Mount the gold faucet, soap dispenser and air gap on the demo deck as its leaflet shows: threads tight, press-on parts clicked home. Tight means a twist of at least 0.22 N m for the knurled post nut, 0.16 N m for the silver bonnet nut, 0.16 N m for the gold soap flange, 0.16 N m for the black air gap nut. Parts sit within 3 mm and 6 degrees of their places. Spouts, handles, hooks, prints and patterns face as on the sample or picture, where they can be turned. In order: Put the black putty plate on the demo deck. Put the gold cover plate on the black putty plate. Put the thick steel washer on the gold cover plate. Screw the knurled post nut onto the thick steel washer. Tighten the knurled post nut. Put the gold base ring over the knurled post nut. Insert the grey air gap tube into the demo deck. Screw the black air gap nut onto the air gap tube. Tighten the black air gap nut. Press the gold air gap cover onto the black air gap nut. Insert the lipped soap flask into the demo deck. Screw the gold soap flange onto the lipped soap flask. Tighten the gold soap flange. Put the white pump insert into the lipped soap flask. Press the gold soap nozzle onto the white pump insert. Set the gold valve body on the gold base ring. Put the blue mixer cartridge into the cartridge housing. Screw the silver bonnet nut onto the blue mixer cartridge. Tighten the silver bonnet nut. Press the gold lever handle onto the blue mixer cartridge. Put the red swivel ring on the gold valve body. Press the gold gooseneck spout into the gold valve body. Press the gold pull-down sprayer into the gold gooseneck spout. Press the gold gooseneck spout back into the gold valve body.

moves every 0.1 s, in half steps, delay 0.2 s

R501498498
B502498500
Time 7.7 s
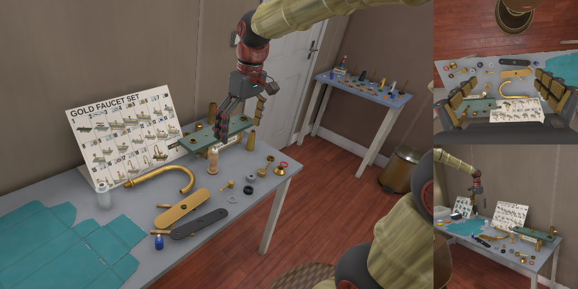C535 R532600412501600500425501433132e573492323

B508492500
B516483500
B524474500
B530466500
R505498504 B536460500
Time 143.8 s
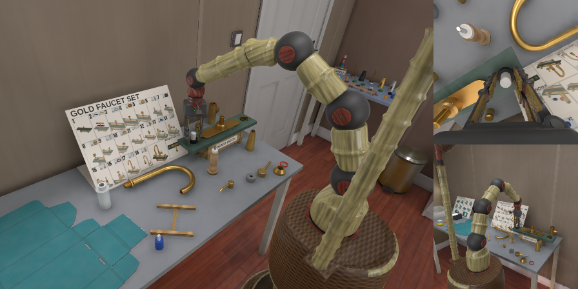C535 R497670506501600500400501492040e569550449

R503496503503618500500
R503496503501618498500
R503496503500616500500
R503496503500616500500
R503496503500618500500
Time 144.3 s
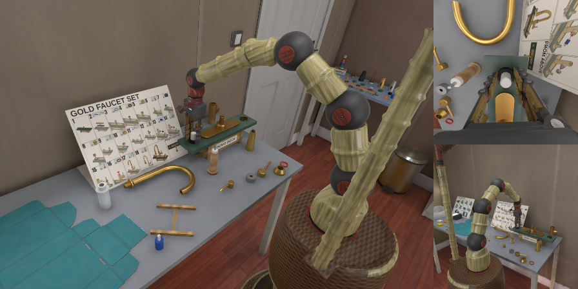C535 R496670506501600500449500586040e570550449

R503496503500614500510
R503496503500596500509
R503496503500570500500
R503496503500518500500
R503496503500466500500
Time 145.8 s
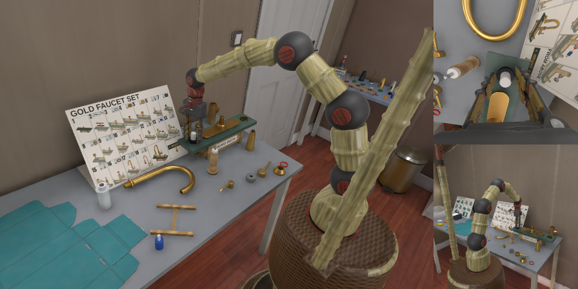C535 R496670506501600501403501524049e569550449

R503496500500384500500
R503496500500384500500
R503496500500386500500
R503496500500386500500
R503498500500384500500
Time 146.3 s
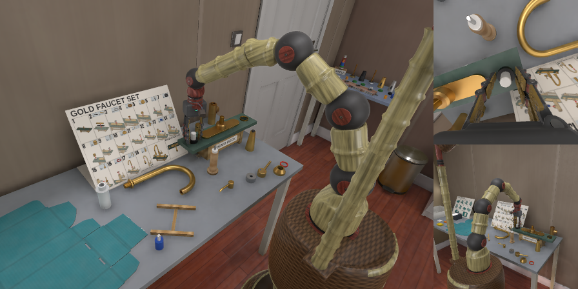C535 R496670506501600501422501438049e570550448

R503496500500384500500
R503496500498386499500
R503496500500386500486
R503498500500384500500
R503496500500388500500
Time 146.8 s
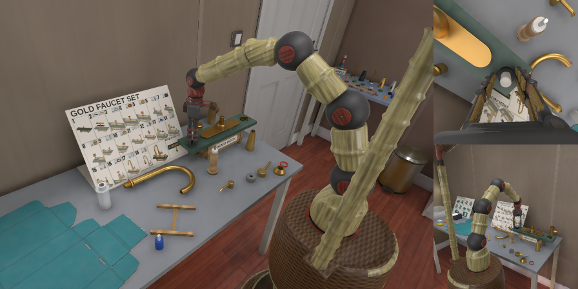C535 R496670506501600500511500401049e569550449

R503496500500406500500
R503496500500428500500
R502496501500458500500
hold
R502496501500498503494
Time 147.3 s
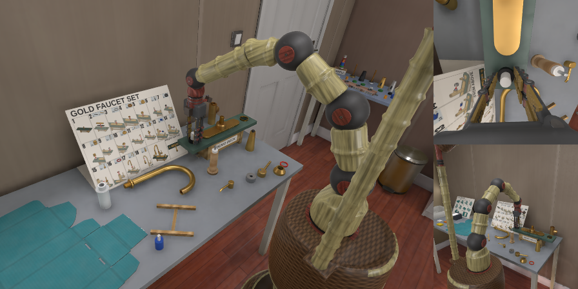C535 R497670506501600500581499442040e569550449

hold
hold
R502498501500526500500
R502498501500554500500
R502498501502584501500
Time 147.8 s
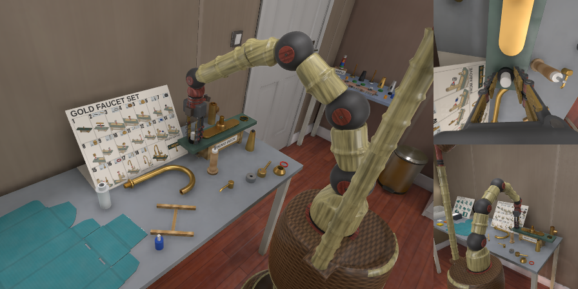C535 R497670506501600500579499438040e569550449

R502498501502604501500
R502498501502614501500
R502498501502618501500
R502498501500618500500
R502498501500618500500
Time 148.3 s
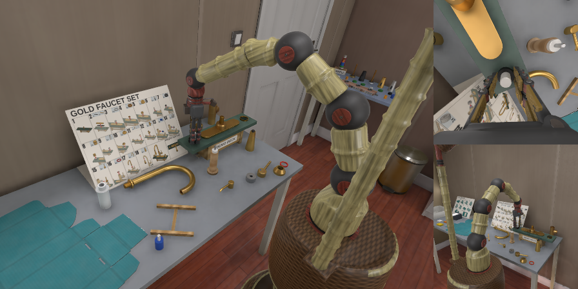C535 R497670506501600500514500401040e569550449

R502498501502618501500
R502498501502618501500
R500498503502618501500
R500498503500618500500
R500498503501618498500
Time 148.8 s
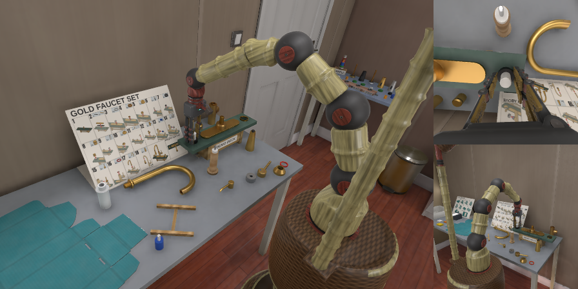C535 R497670506501600500417501445040e569550449

R500498503503616500500
R502498504503616500500
R502498504503618500500
R502498504501618498500
R503498503501618498500
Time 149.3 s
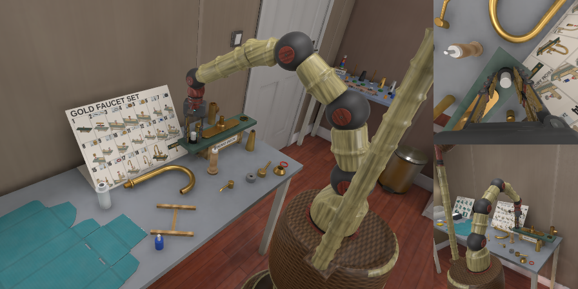C535 R497670506501600500409501542040e569550449

R503498503501618498500
R503498503501618498500
R503498503500618500500
R503498503500614500510
R503498503500596500509
